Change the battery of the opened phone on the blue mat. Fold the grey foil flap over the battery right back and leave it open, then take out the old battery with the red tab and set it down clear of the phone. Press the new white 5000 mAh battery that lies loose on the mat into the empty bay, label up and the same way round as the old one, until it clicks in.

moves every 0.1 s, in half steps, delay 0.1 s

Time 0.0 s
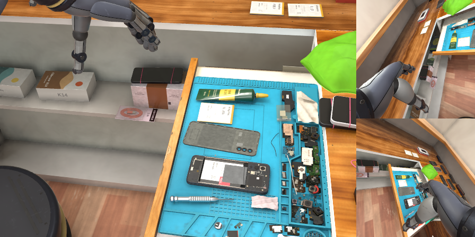C544 R463595389500600500582500557096t515488623i521606624m504606625r487607622l472604602e399573314 L423606467500600500417500444096t515512623i521394624m504394625r487393622l472396602e352608490

hold
R500506500 L500506500
R500520500e500518500 L500520500e500518500
R500534500e500536500 L500536500e500536500
R500544500e500544500 L500544500e500544500
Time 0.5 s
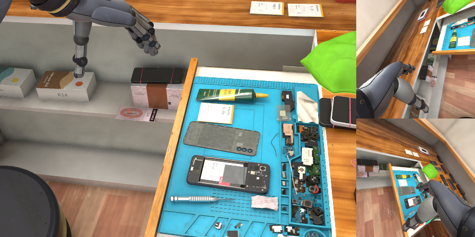C544 R463598389500600500582500557096t515488623i521606624m504606625r487607622l472604602e399574314 L423609467500600500417500444096t515512623i521394624m504394625r487393622l472396602e351609490

R500542500e500542500 L500540500e500542500
R498534501e502538499 L498532501e504538499
R498516501e503522501 L498516501e504522499
L500504500
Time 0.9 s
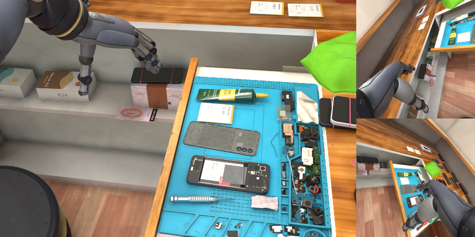C544 R463606389500600500582500557096t515488623i521606624m504606625r487607622l472604602e399583314 L423617467500600500417500444096t515512623i521394624m504394625r487393622l472396602e351618490

hold
hold
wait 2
Ri499500500m500496500
Ri497500500m500476497r500484501l500495502
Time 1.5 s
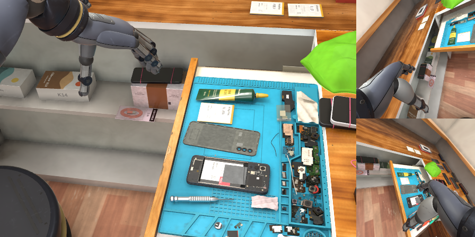C544 R463606389500600500582500557096t515488623i521606624m504606625r487607622l472604602e399584314 L423617467500600500417500444096t515512623i521394624m504394625r487393622l472396602e352619490

Ri496500500m501450480r500456492l502471507
Ri495500500m502446456r502438465l506442491
Rm502467457r503454448l507442463
Rm501489475l505469455
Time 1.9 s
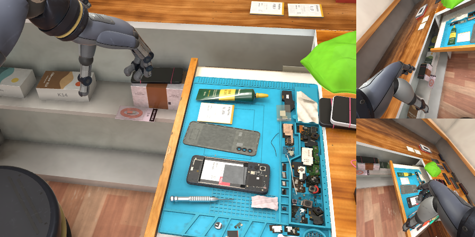C544 R463606389500600500582500557077t515488623i517605624m505555603r488559611l474570608e399584314 L423617467500600500417500444096t515512623i521394624m504394625r487393622l472396602e352619490

Rm500498493l501494468
Rm500499495
Rt500501500i500498501r500500496l500500495
R510508499500504500500t500509502i500485502l500500498
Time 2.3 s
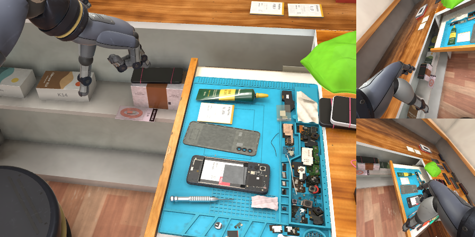C544 R463606389500600500582500557072t515488623i515605624m506544577r490540570l479539562e399584314 L423617467500600500417500444096t515512623i521394624m504394625r487393622l472396602e352619490

R525520498499512498500t500513501i500483499
R541534496501522497500t500514499i500487496
R551546495501528497500t500511495i500490486
R559554492501532497500t500511488i501489484
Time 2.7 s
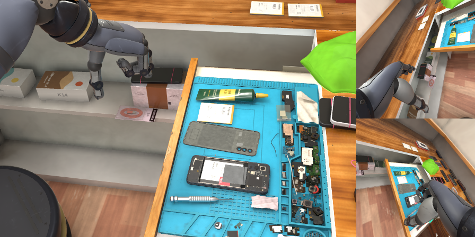C544 R468610389501600500587500549050t515501624i515588623m506544574r490540567l479539560e400583314 L423617467500600500417500444096t515512623i521394624m504394625r487393622l472396602e352619490

R561554493501534496500t500511484i501490488
R561554493501534496500t501510487i501497495
R561554493501534496500i500497499
R561554493501534496500t500503498i500497500
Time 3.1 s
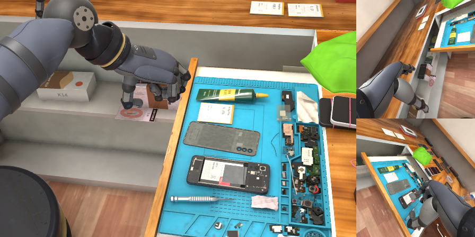C544 R481622387502600500596498527029t516515608i516576608m506544574r490540567l479539560e407582317 L423617467500600500417500444096t515512623i521394624m504394625r487393622l472396602e352619490

R561552493501532496500i500499500
R562554495501532496500t500506499i501495499m500500498r500501498l500500499
R560554496501534496500t500503500i500499500m500499500r500501499l501500500
R554548496501530497500t501504499i501495499m500500499r500500499l500500499
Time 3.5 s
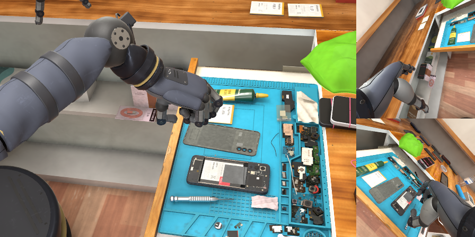C544 R494633385504600499600496503024t516520606i517573607m506544574r490540566l478539559e413588324 L423617467500600500417500444096t515512623i521394624m504394625r487393622l472396602e352619490

R544540497501524497500t500498500i500501500m500500501r500500501l500500501
R532530499501518497500t500499500
R523520498501514497500i499503501
R515510499499508498500
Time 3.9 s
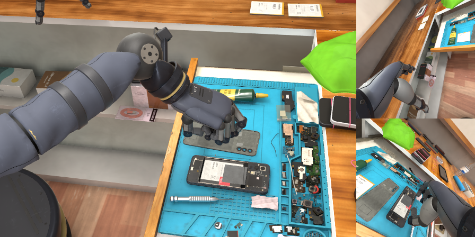C544 R504642384506600499599494484021t516521606i517571607m506544574r490540566l478539560e417598334 L423617467500600500417500444096t515512623i521394624m504394625r487393622l472396602e352619490

R504504501
hold
hold
R500502500
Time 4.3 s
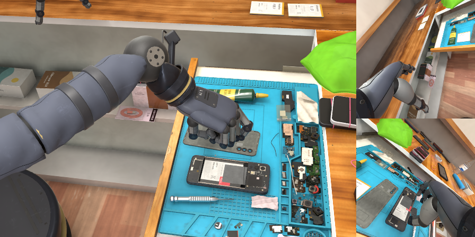C544 R506644384506600499598494481022t516521606i516573608m506544574r490540566l478539560e417599336 L423617467500600500417500444096t515512623i521394624m504394625r487393622l472396602e352619490

R502518499
R506536500500502500500
R508556499
R510564499
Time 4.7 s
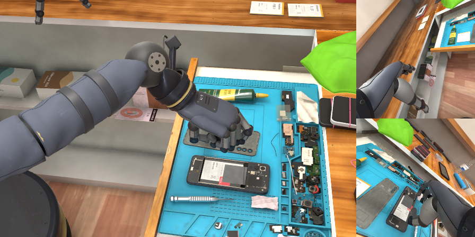C544 R506648384506600499598494480022t516521606i516573608m506544574r490540566l478539560e417601337 L423617467500600500417500444096t515512623i521394624m504394625r487393622l472396602e352619490

R508562499500502500500
R508552499
R506538500499502498500
R503528501
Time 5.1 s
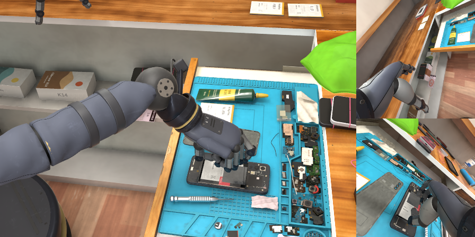C544 R509661384506600499598494479022t516521606i516573608m506544574r490540566l478539560e416606342 L423617467500600500417500444096t515512623i521394624m504394625r487393622l472396602e352619490

R502518499
R502512499
R502506499
hold
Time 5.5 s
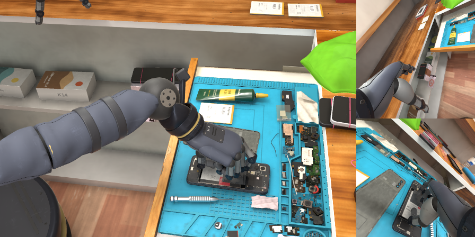C544 R509665384507600498597493479022t516521606i516573608m506544574r490540566l478539560e416607344 L423617467500600500417500444096t515512623i521394624m504394625r487393622l472396602e352619490

hold
R498500501
R498504501
R500508500
R500510500
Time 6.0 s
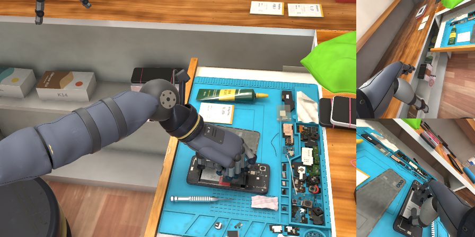C544 R509666384507600498597493479022t516521606i516573608m506544574r490540566l478539560e416608345 L423617467500600500417500444096t515512623i521394624m504394625r487393622l472396602e352619490

R500512500
R500500500t501500501
hold
hold
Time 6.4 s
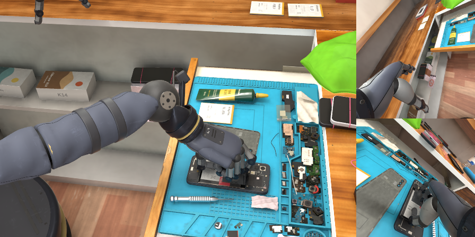C544 R509666384507600498597493479022t516522606i516573608m506544574r490540566l478539560e416608345 L423617467500600500417500444096t515512623i521394624m504394625r487393622l472396602e352619490

hold
hold
hold
R504500494
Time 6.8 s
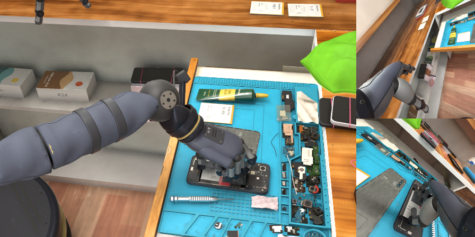C544 R509666384507600498597493479022t517521606i516573608m506544574r490540566l478539560e416608345 L423617467500600500417500444096t515512623i521394624m504394625r487393622l472396602e352619490

R509500488502502499500
R515502488
R514504493
R512504498
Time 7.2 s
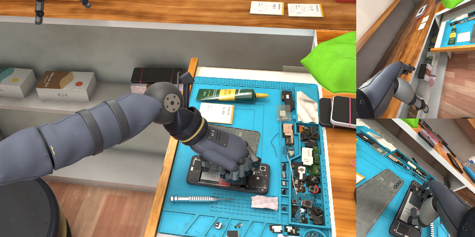C544 R511666382507600499597493478022t517521606i516573608m506544574r490540566l478539560e416607345 L423617467500600500417500444096t515512623i521394624m504394625r487393622l472396602e352619490

R510506499
R509506497t499500501
R509506497
R508504497
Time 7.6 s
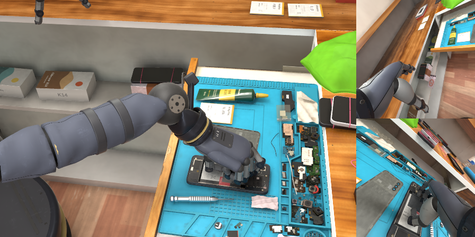C544 R513666382507600499597493478023t517521606i516573608m506544574r490540566l478539560e417607346 L423617467500600500417500444096t515512623i521394624m504394625r487393622l472396602e352619490

R506504498
R506502498
R506500498t500502500
R504496499499500496500
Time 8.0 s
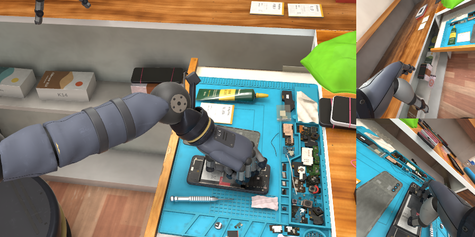C544 R514666382506600499597494478024t516519607i516573608m506544574r490540566l478539560e418607347 L423617467500600500417500444096t515512623i521394624m504394625r487393622l472396602e352619490

R504492499498500494500t500503499
R502486499497500491500
R501482497498500488500
R504480499497500484500
